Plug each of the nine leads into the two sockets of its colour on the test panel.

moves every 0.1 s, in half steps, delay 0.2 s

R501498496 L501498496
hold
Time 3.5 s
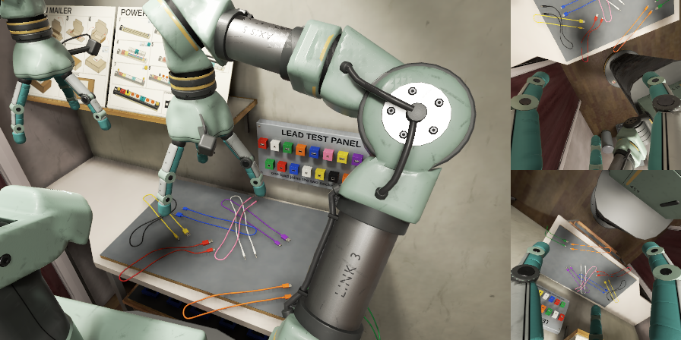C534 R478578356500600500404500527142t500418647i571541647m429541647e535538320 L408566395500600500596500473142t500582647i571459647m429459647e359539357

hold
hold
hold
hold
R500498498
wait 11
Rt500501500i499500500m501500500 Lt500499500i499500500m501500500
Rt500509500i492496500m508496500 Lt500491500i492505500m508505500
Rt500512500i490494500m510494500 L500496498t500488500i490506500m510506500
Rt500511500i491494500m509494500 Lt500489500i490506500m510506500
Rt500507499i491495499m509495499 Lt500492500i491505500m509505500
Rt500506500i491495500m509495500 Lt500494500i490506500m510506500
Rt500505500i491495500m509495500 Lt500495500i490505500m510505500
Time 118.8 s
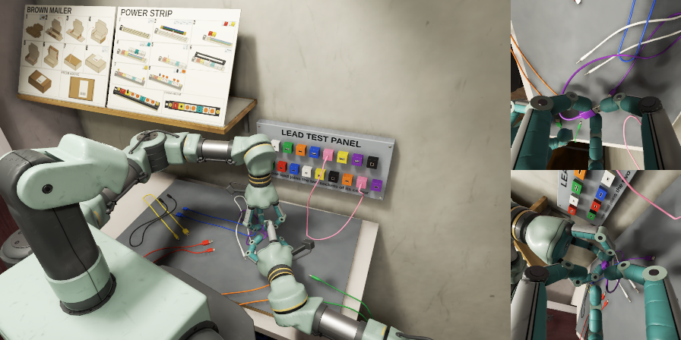C534 R499664415482509598493599490026t500479632i518511633m482510633e565653314 L498670427502600491480509598016t500515632i514493631m486492632e426611439

R491524537
R492514527
R494508519
Li496500498
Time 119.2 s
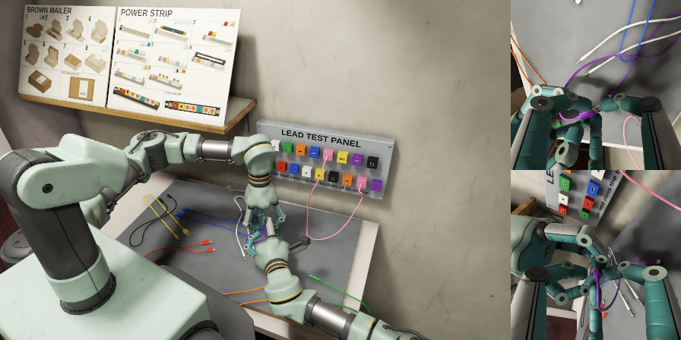C534 R498668423483509598489599489026t500479632i518511633m482510633e561657319 L498670427502600491480509598015t500515632i514493631m486492632e426611439

hold
hold
Rt500505501i496498500m504498500 Li496501498
Rt500509501i493496500m507496500
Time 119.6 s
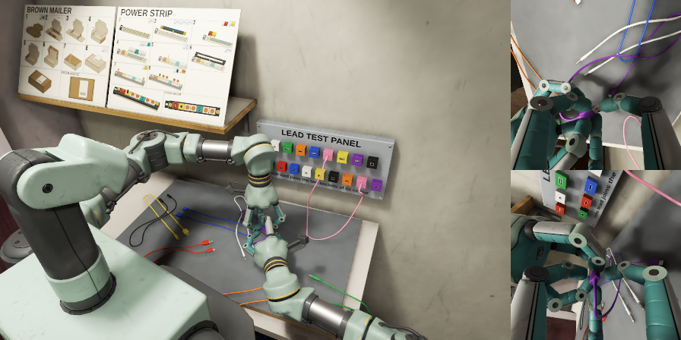C534 R497669425483509598489599489026t500479632i518511633m482510633e560658321 L498670427502600491480509598015t500515632i514492631m486492632e426611439

Rt500505498i495496497m506497497
Rt500502499i498498499m503498499
Rt500499500m505496499
Rt500498500i501501501m503497500
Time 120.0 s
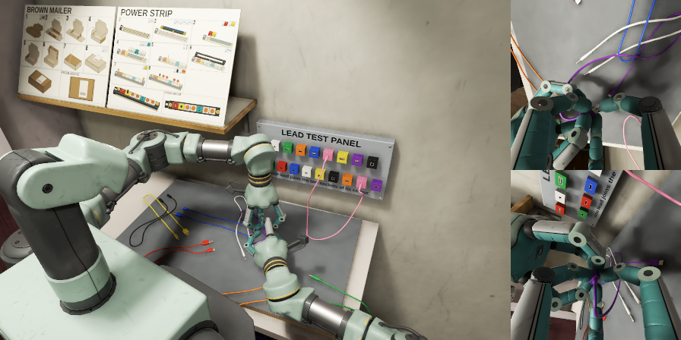C534 R497669425483509598489599489015t500485632i513508632m486509633e560658321 L498670427502600491480509598015t500515632i514493631m486492632e426611439

Rt500499500m504496500
Rt500505497i494497496m506495495
Rt500511493i486492490m513491488
Rt500516490i481489484m518488482 Li497500499
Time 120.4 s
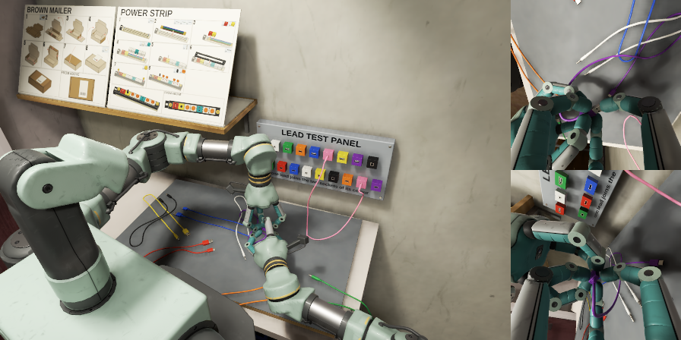C534 R497669425483509598489599489015t500484632i513508632m489508633e560658321 L498670427502600491480509598015t500515632i514493631m486492632e426611439

Ri482489485m514489486 Li496501499
Rt500515491m511489489 Lt500499500
Ri482489485
Rt500515490m511488488 Li495502497
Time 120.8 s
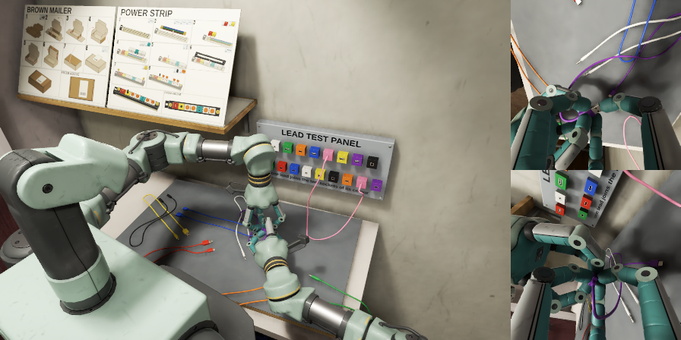C534 R498669425483509598489599489006t500487631i510506630m497507628e560658321 L497670427502600491480509598015t500515631i515492632m487493632e426611439

Ri481489484m512488487
Lm502501499
hold
Ri482490485m511488488
Rt500514491i482490486m510488489
Ri483490487
Rt500513491i483491487m509489489
Rt500513492i484491488m508489490
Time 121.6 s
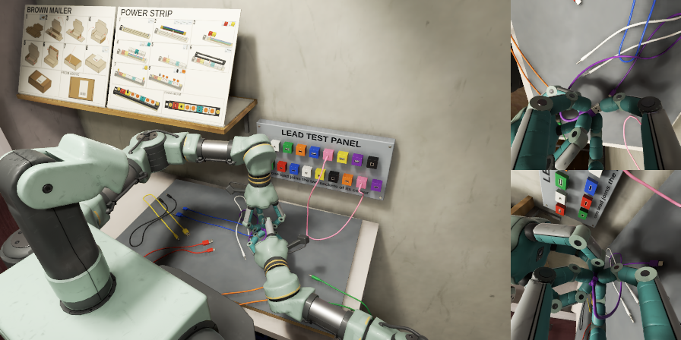C534 R498669425483509598489599489005t500488632i511506631m498507630e560657321 L497670427502600491480509598015t500515632i515493632m487493632e426611439

Rt500512493i485492490m507490492
Rt500511493i486492490m506491492
Rt500510493i487493491m505491493 Lt500498499
Rt500509494i488493492m504492494 Lt500499499i496501498m502500499
Rt500509495i489494493m503492495 Lt500499500i499500500m501500500
Rt500508495 Lt500501500i501500500m499500500
Ri490494494m503493496 Lt500503500i502499500m498499500
Ri490495494m502493496 Lt500504500i503498500m497498500
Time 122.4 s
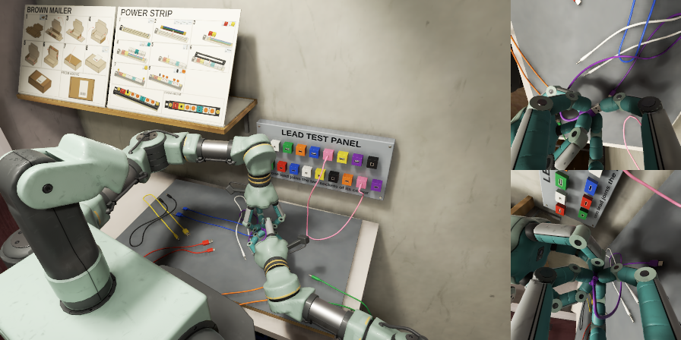C534 R498669425483509598489599489005t500488633i510506632m498507630e560658321 L497670427502600491480509598015t500515632i515493632m487493632e426611439

Rt500508496i491495494 Lt500504500m496498500
Rt500507496m502493496 Li502498500m497498500
hold
Ri492495495m502494497 L498496500
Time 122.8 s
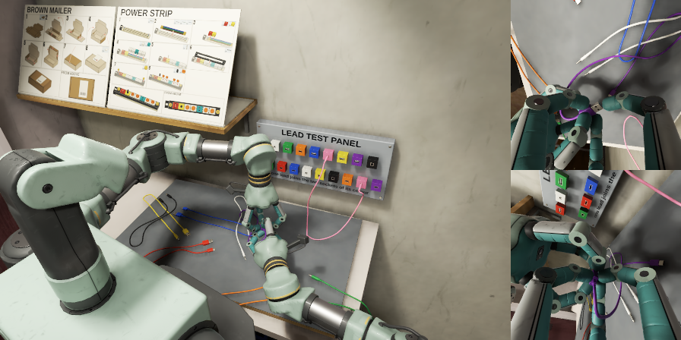C534 R497669425483509598489599489005t500488633i510506632m497507631e560658321 L498670427502600491480509598023t500520632i519491632m484492632e426611439

Rm501494497 L497490503t500501500i499500500
Rt500506496i493495495 L496484509i499499500m499499500
L492474515504500499500m499499500
R502496499i493496496m501494498 L484470517510500500500m499499501
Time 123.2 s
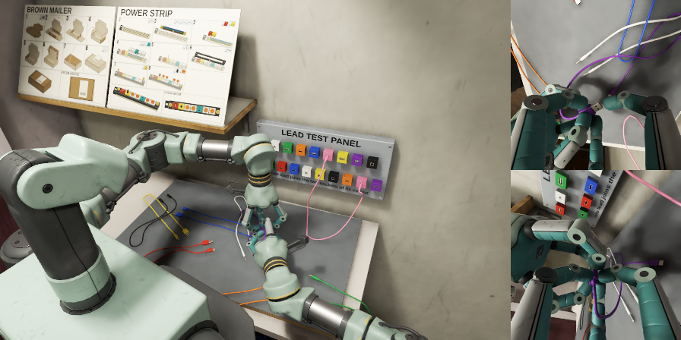C534 R497669425483509598489599489005t500488633i510506633m497507631e560658321 L498670428502600491480509598026t500521632i519490632m482490632e426611439

R511490498502504499500 L455470510514500501500
R525482498502510499500i493495495m501494497 L421474502516500504500
R548468499503518497500 L384478496
R570456498503526495500 L364482493
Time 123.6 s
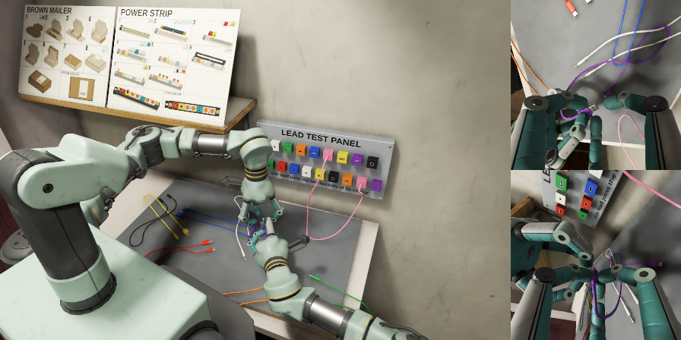C534 R498669425484508598490599490005t500487633i510506633m496507631e560657321 L494666430501600496480504598027t500521632i519489632m481489632e424607440

R591442498505532495500t500506497i494496496m501495498e522472487 L373488491
R605434498506538493500 L399492493500500500500
R615430498506542493500 L440494494
R622428497506544493500 L470496495
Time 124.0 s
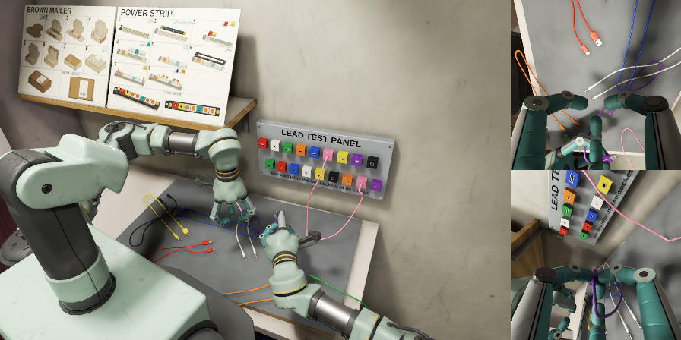C534 R510662425498507600491599493006t500487633i510506633m496507631e562655319 L474664430501600500480500598027t500521632i519489632m481489633e407605443

R624428498506544493500
R622426497504542493500
R619426499504542491500i495496496m500495498
R614430506504540493500t500505497
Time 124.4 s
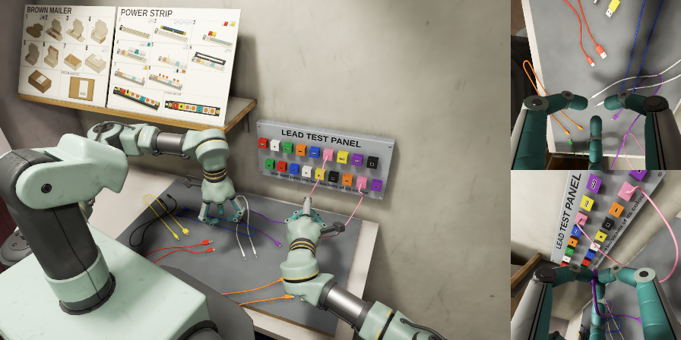C534 R530651425521503598493600498006t500487633i510506633m496507631e565651317 L469663429501600500480500598027t500521632i519489632m481489633e400605443

R606440520504536493500
R592450538501528494500
R577466559501518496500t500506497e498464543
R561476572500510498500m501495498
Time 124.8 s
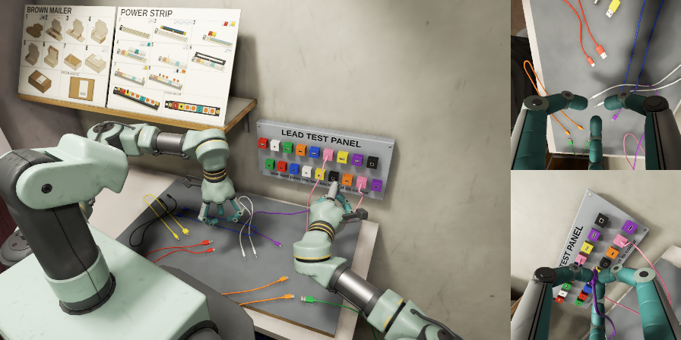C534 R547642426539501592497600501006t500487633i509507633m496507631e567647318 L469663429500600500480500598027t500521632i519489632m481489633e400605443

R545486572
R533490563
R521492544
R512496527
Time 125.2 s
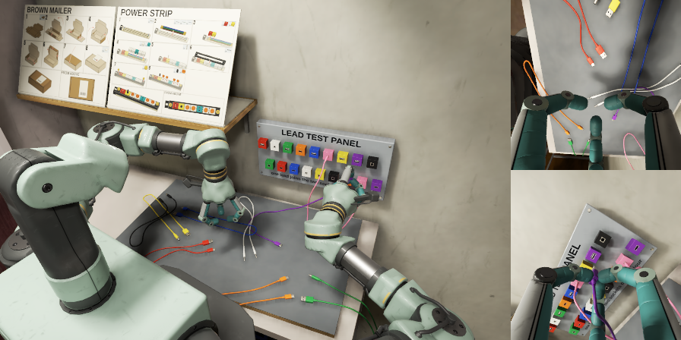C534 R559637438547500588499600501006t500487633i509507633m496507631e567641324 L469663429500600500480500598027t500521632i519489632m481489633e400605443

hold
Rt500505497m500495499
hold
hold
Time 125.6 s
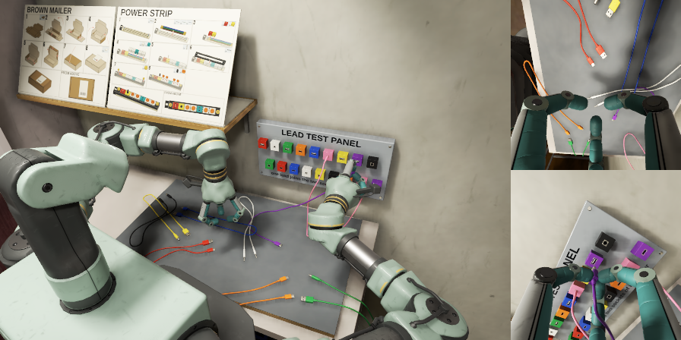C534 R561637443547500588499600501006t500487633i509507633m496507631e565640328 L469663429500600500480500598027t500521632i519489632m481489633e400605443

hold
hold
L500496498
hold
hold
L500498498
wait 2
R503496505499500498500
R508496510495500495500
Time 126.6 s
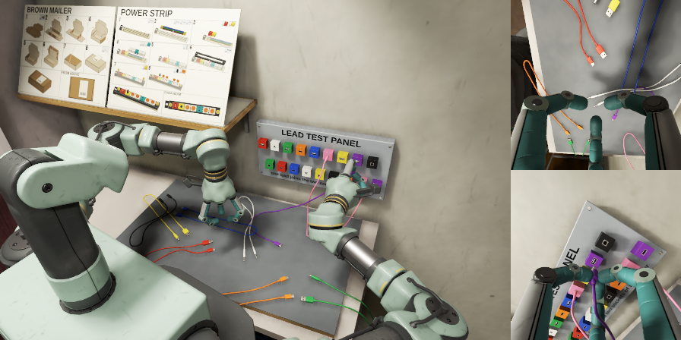C534 R561637443547500588499600501006t500487633i509507633m496507631e565640328 L469663429500600500480500598027t500521632i519489632m481489633e400605443

R512494519492500492500
R515496524490498491500
R515494524492498492500
R512496521
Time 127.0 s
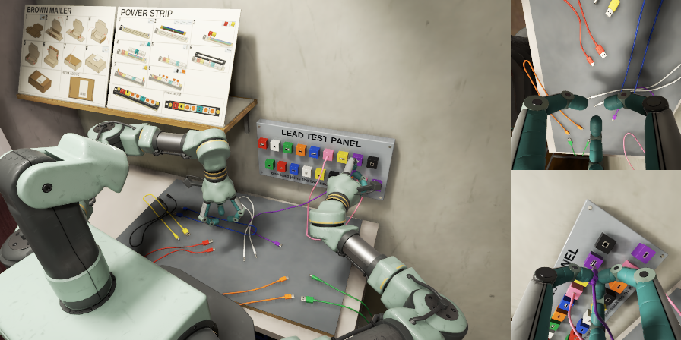C534 R562637445547501588502600498006t500487633i509507633m496507631e565638329 L469663429500600500480500598027t500521632i519489632m481489633e400605443

R509496516
R507496514
R506498512
R504498509
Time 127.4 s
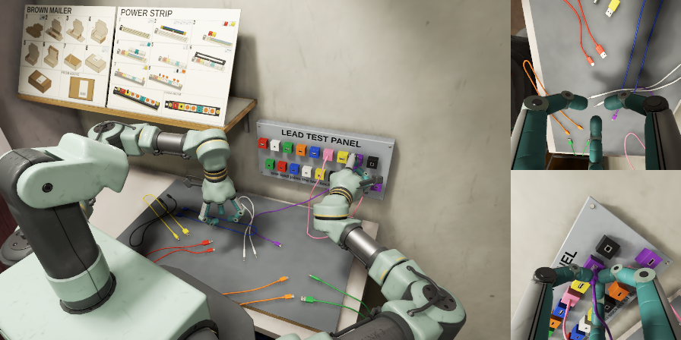C534 R564637449546502589504600495006t500487633i509507633m496507631e565636331 L469663429500600500480500598027t500521632i519489632m481489633e400605443

R504498509t500506497i494495496m502495498
Rt500508496i492494495m503494496
Rt500508495i491494494m504493495
L500498500
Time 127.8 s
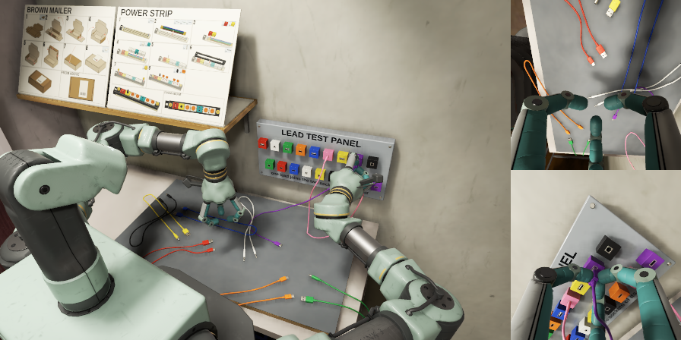C534 R565637450546502589504600495005t500488633i509506632m496507631e565635332 L469663429501600500480500598027t500521632i519489632m481489633e400605443

hold
R500496500
Rt500507496i493495494m504495496
Rt500503498i497497497m499497499
Rt500499500i502500500m494500501
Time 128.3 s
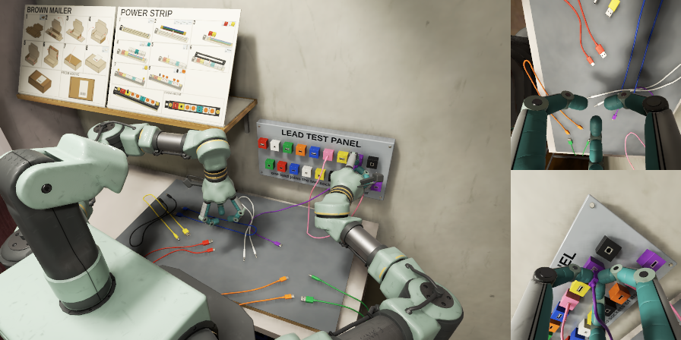C534 R565637450546502589504600495005t500488633i509506632m496507631e565635333 L469663429500600500480500598027t500521632i519489632m481489633e400605443

Rt500498500i503501500m492501502
Rt500498500i504501501m492501502
Rm493500502
Ri501500500m496499501
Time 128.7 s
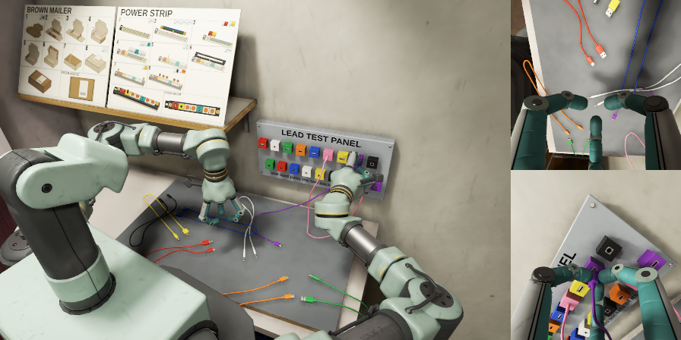C534 R565637451546502589504600495011t500486633i511507632m490508632e565635333 L469663429500600500480500598027t500521632i519489632m481489633e400605443

Rm499499500
R497496493m501499499
R495496487
R491494484
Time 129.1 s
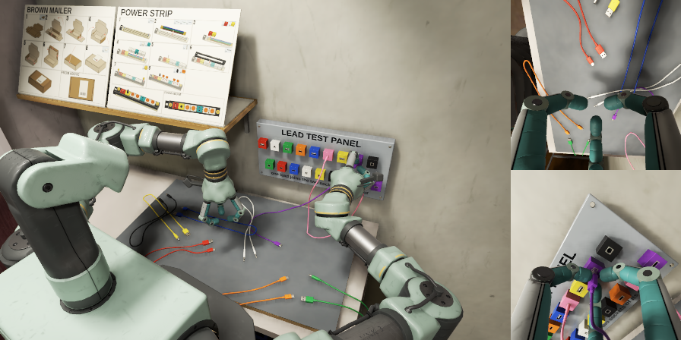C534 R565637451546502589504600495015t500485632i513507632m486508633e565635333 L469663429500600500480500598027t500521632i519489632m481489633e400605443

R488492481m501500500
R490492483
hold
hold
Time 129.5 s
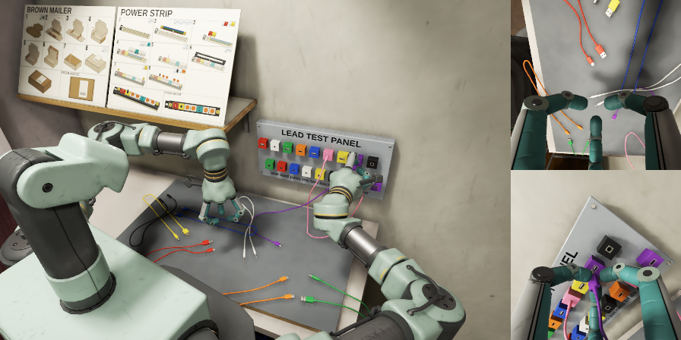C534 R564637449546502589504600495014t500485632i513507632m487507632e565635332 L469663429500600500480500598027t500521632i519489632m481489633e400605443

hold
Rt500505500i496498500m504497500
hold
Rt500499500i496498500m500500499
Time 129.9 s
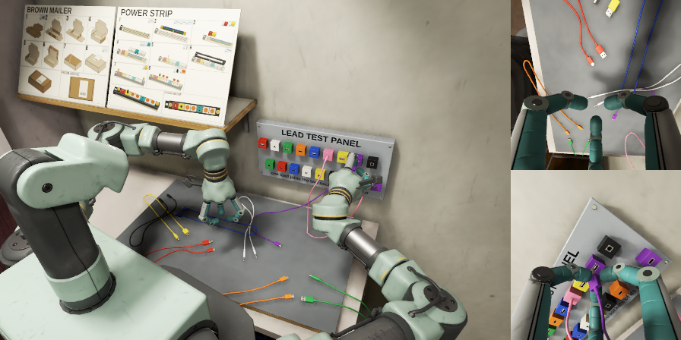C534 R564636448546502589504600495014t500485632i513507632m487508633e565636331 L469663429500600500480500598027t500521632i519489632m481489633e400605443

Rt500503498i495497497m506497496
Rt500512492i486492488m515491488
Rt500515490i483490484m519489484
R498496500i485491486m516490486
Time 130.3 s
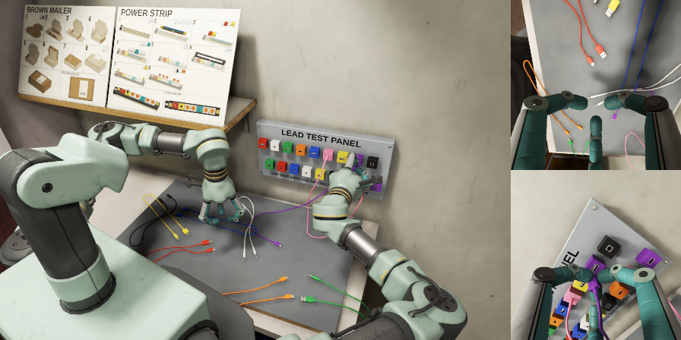C534 R564636448546502589504600495007t500488632i508505632m490506632e565636331 L469663429500600500480500598027t500521632i519489632m481489633e400605443

R501496504t500513490m516490486
R504496509i488493489m513488488
R507496516t500512492
R508498518
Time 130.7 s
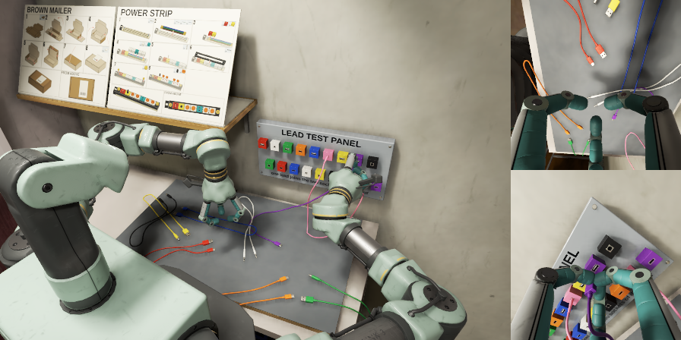C534 R564636448546502589504600495000t500491630i504503629m496508630e565636331 L469663429500600500480500598027t500521632i519489632m481489633e400605443

R509498516t500512493i487493487m513486486
R506498512t500514491i484491484m515485483
Rt500515489i482490481m517484480
Rt500500503i500500503m498494502
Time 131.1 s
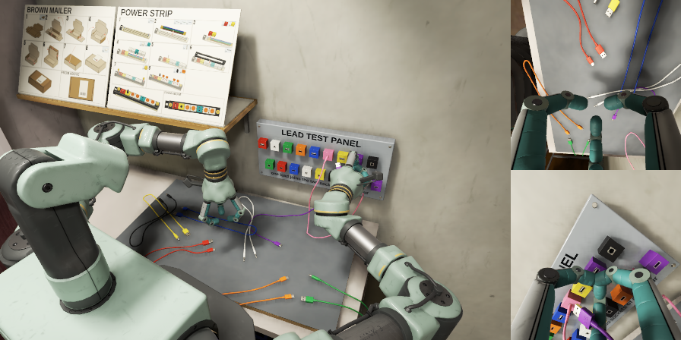C534 R565636451546502589504600495000t500493630i504502630m497508630e564635333 L469663429500600500480500598027t500521632i519489632m481489633e400605443

Rt500502503i499500503m499493502
Rt500503502m500494501
Rt500506499i494498499m505495499
Rt500507498
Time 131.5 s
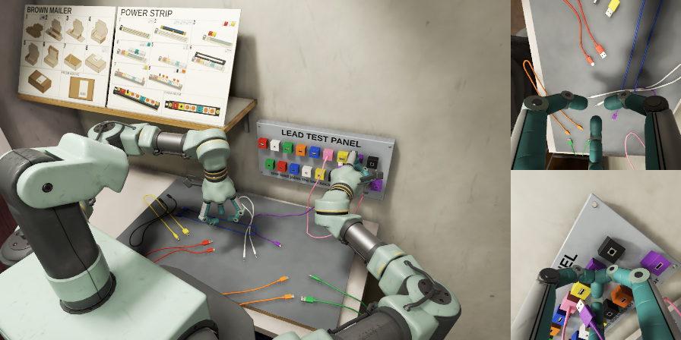C534 R565636452546502589504600495000t500492633i506503633m494506634e564635334 L469663429500600500480500598027t500521632i519489632m481489633e400605443

Rt500505496i494497495m506496495
Rt500514489i484491485m516490485
Rt500520482i476486474m524485473
Rt500522480i474484470m526483469
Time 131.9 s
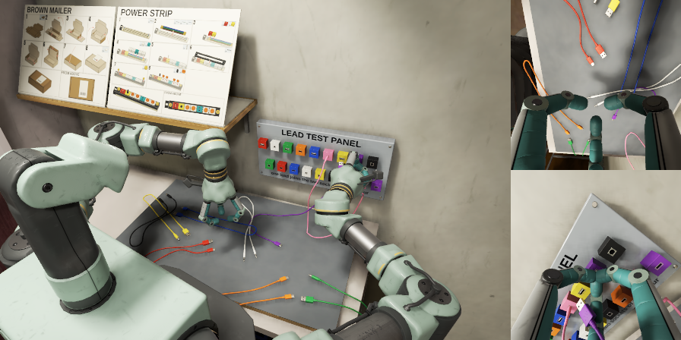C534 R565636452546502589504600495000t500493636i506504635m494505636e564635334 L469663429500600500480500598027t500521632i519489632m481489633e400605443

Rt500522480m526483470
Ri474485471
Rt500521481
Rm525484471
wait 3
R497498495
R496498491
R495498487
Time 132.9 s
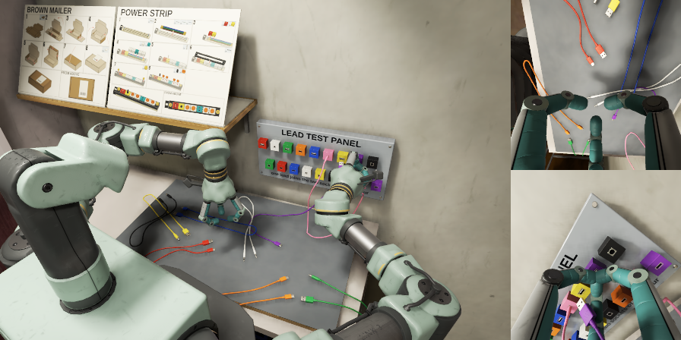C534 R565636452546502589504600495000t500495634i505503634m495504634e564635334 L469663429500600500480500598027t500521632i519489632m481489633e400605443

R492498480
R490500473
R487500468
R484500463
